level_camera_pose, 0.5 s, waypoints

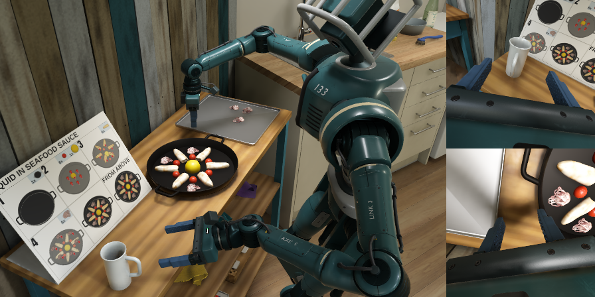R -116 780 1341, 0 100 0, 1 0 -100, 57. L -138 736 669, -97 25 2, 2 -1 100, 94. Base. Camera 871, 0 56 83, 100 1 0
R471695585500600500501500400057 L465684417403525502502499600094 B500500500

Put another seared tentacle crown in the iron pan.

R497695626501600499515499401057 L466684417403525502502499600094
